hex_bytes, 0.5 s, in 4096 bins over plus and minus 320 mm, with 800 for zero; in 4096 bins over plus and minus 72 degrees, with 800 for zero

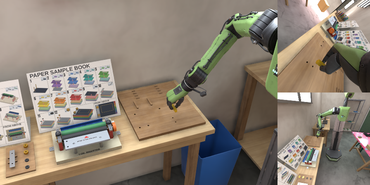R 165 961 1214, -1 95 32, -96 9 -28, 1, tips 15 35 124, 16 57 126, 6 44 66, -10 41 58. Base. Camera 1052, -1 58 81, 100 1 0

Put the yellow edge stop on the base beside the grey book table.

93888B6BB7908327F4FFF80682E7F38077DD7F38018087EC8008067F9800800800
